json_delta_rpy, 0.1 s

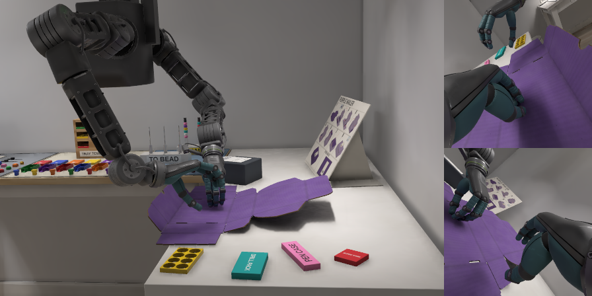R 349 -478 93, 59 24 -77, 53 60 60, 63, tips 15 8 124, 21 86 125, 4 86 125, -12 87 122. L 328 -288 20, 4 -17 -99, -23 96 -17, 9, tips 16 -36 124, 21 -59 126, 4 -60 125, -12 -60 122. Base. Camera 565 -1689 422, -14 98 -17, 99 13 -5

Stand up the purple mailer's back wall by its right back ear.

{"right": {"position": {"x": 16.6, "y": -4.5, "z": -3.6}, "rotation": {"roll": -1.4, "pitch": -1.1, "yaw": 3.7}}, "left": {"grip": 0.18, "thumb": {"thumb_x": -0.1, "thumb_y": 1.1, "thumb_z": 0.0}}}
